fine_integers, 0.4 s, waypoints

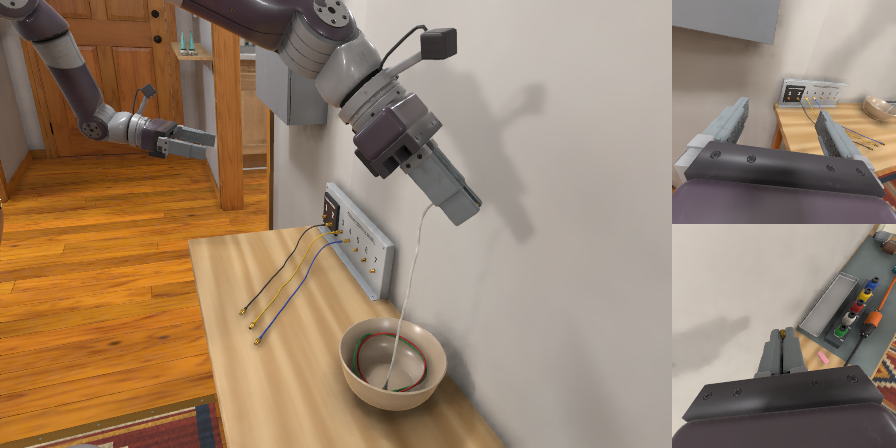R 606 -484 320, 47 -61 -64, -80 -60 -1, 7. L 520 193 186, 88 -44 -18, -44 -90 4, 94. Base. Camera 280 -774 499, 47 76 -45, 87 -49 7
60554,-48389,31992,22772,-11490,10748,728,51972,19312,18579,21446,-4660,17727,9400,0,0,0

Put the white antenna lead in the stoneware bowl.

64151,-51424,26791,22774,-11483,10772,27,52009,19272,18568,21445,-4731,17730,9400,3,-9,0
